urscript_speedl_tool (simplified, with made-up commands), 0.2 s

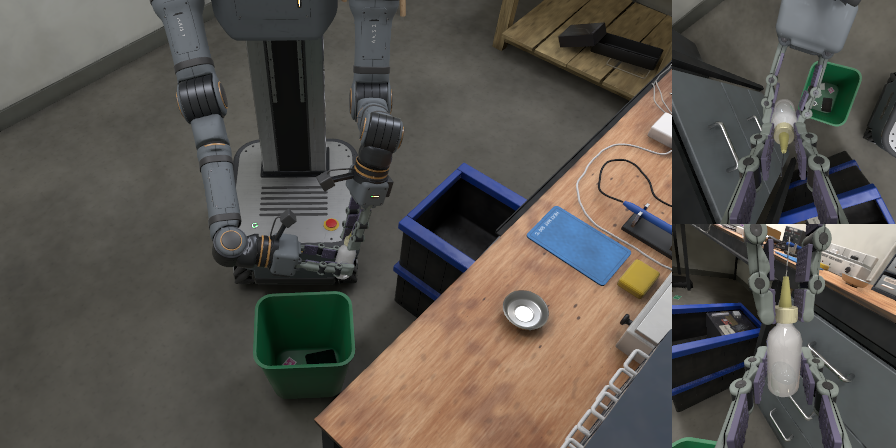R 8 1041 723, 97 24 1, 8 -29 -95, 33. L 25 982 743, -22 93 -30, -36 21 91, 22. Camera 1730, 0 79 62, 100 1 0

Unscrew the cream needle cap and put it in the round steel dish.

right: speedl(in_tool([0.000, 0.000, 0.000, 0.00, 0.00, 0.00]), a=5)
right: rq_move(189)
left: speedl(in_tool([0.001, 0.000, -0.002, -0.04, 0.01, -2.09]), a=5)
left: rq_move(255)
